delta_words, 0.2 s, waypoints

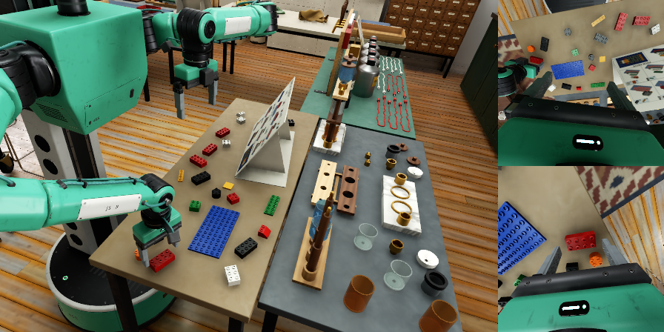R -180 708 556, -1 100 0, -67 -1 -74, 82. L -110 402 805, 0 100 0, 60 0 80, 110. Base. Camera 1475, 5 59 81, 100 -8 0

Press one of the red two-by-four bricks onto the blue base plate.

R near 1 cw 1 L near 1 ccw 1 B500499500
